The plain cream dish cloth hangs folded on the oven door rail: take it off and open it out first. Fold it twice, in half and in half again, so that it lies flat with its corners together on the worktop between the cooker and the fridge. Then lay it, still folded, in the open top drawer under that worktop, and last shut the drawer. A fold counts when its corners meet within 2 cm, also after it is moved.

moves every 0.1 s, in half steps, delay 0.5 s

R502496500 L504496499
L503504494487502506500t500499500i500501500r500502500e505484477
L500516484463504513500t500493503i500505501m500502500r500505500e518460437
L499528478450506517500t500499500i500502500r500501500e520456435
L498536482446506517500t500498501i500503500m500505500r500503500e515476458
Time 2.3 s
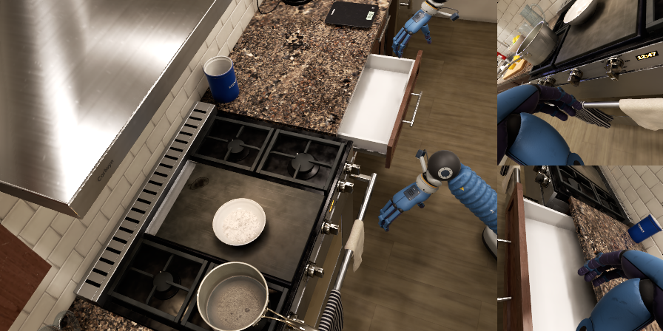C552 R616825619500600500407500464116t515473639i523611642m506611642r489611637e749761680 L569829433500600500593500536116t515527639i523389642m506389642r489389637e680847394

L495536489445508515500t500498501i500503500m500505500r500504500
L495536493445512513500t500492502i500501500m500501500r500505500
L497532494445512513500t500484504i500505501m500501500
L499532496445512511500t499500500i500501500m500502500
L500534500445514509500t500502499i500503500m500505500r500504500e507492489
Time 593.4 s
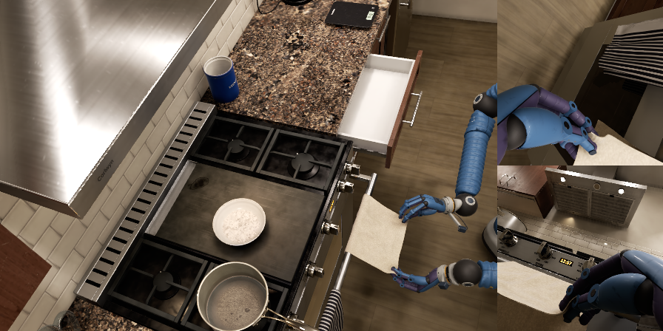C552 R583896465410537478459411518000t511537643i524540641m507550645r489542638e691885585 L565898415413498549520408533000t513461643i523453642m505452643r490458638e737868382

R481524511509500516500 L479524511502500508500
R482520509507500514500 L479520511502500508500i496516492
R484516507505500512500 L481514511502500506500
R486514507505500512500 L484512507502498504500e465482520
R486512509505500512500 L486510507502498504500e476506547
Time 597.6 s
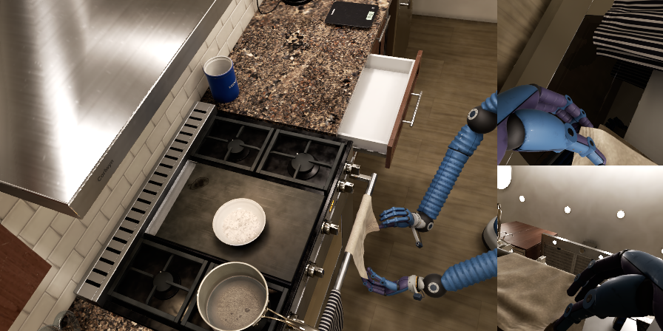C552 R567919474403484481518402492033t515517644i523566642m506566642r489567637e678878561 L545923424418466547548415522030t515481645i523436642m506436642r489435638e704858426

R544488500489508473500e532516538 L530484468496500492500
R544486500487508473500 L530486468495500490500
R544486500487506473500 L531486470495502490500
R542486500487506473500 L528484469495502490500
R540486502489506475500 L529486472496502492500
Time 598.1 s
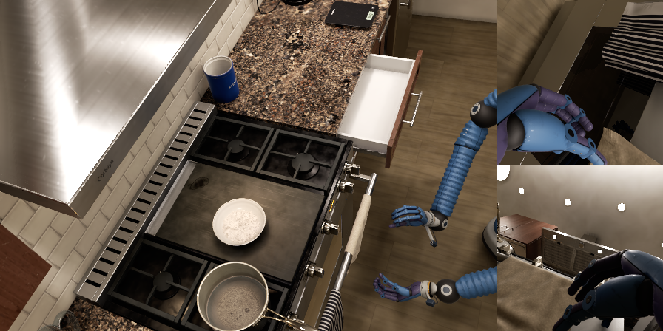C552 R578920475402492483508400496037t515515644i523567642m506567642r489568637e684882571 L555924418417469547545414523034t515483645i523434642m506434642r489433638e721871412

R526490501493504484500 L519490483498500494500
L508494496
R500496500
R500496502500500500500
hold
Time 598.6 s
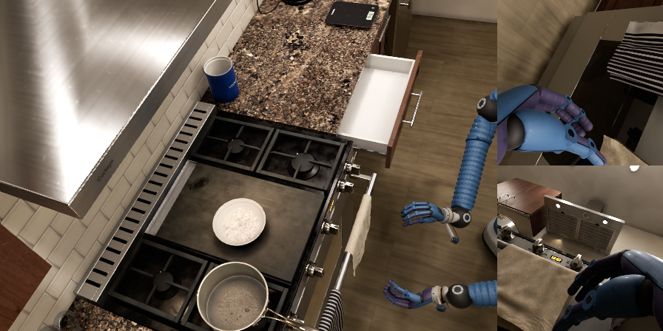C552 R590919475402517489482402508037t515515644i523567642m506567642r489568637e695887582 L562922410415478548537411526034t515483645i523434642m506434642r489433638e729866388

hold
hold
R500498500
L500496502
R500496502
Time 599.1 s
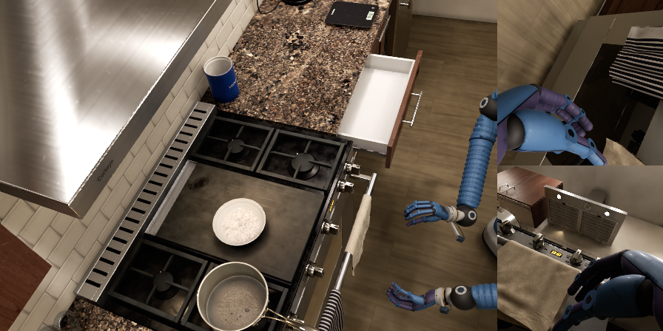C552 R592918475403522490477403510037t515515644i523567642m506567642r489568637e698889584 L564922408414480548535410526034t515483645i523434642m506434642r489433638e729861381

hold
hold
hold
hold
hold
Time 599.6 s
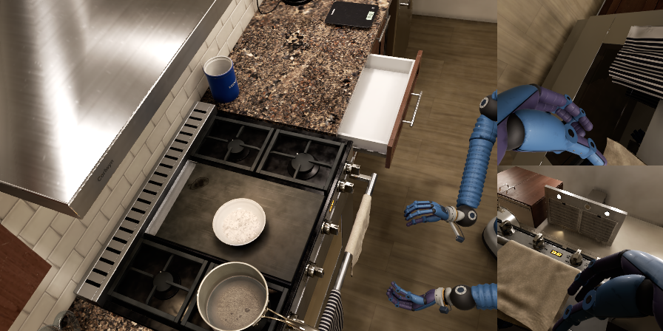C552 R592919475403522490477403510037t515515644i523567642m506567642r489568637e698889584 L564922408414480548535410526034t515483645i523434642m506434642r489433638e729861381

hold
L499454528488514509500
L499412556477526515500
L495398568471530518500
L496406570469532518500
L500410572467532518500
